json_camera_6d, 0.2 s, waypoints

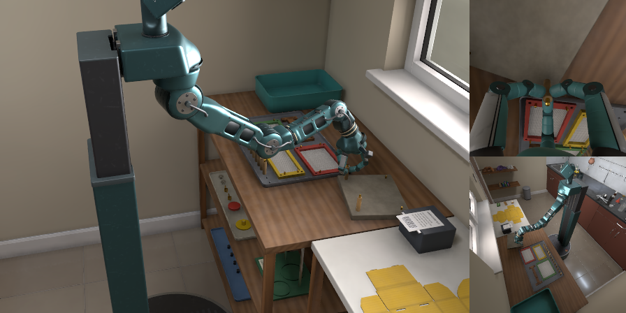R 384 53 1849, -3 85 52, -100 -6 4, 8, tips 0 -13 135, 11 6 136, -11 6 136. Base. Camera 1056, 0 -85 -52
{"arm": {"position": [0.384, 0.053, 1.849], "rotation": [-0.067, 0.521, -0.851, -0.997, -0.061, 0.041], "gripper": 0.008, "thumb": [0.000, -0.013, 0.135], "index": [0.011, 0.006, 0.136], "middle": [-0.011, 0.006, 0.136]}, "base": [0.000, 0.000, 0.000]}

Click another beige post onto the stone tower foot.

{"arm": {"position": [0.380, 0.054, 1.847], "rotation": [-0.050, 0.521, -0.852, -0.998, -0.052, 0.027], "gripper": 0.007, "thumb": [0.000, 0.005, 0.121], "index": [-0.013, -0.008, 0.111], "middle": [0.013, -0.008, 0.112]}, "base": [0.000, 0.000, 0.000]}
